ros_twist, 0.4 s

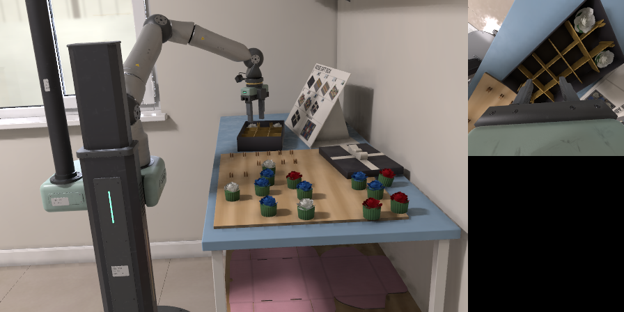R 419 -420 106, 1 0 -100, 72 -70 1, 54. Camera -1297 -344 475, 96 1 -29, -1 -100 -6

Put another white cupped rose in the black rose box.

twist: {linear: {x: -0.280, y: -0.012, z: -0.012}, angular: {x: 0.00, y: 0.01, z: 0.33}}
gripper: {position: 0.054}
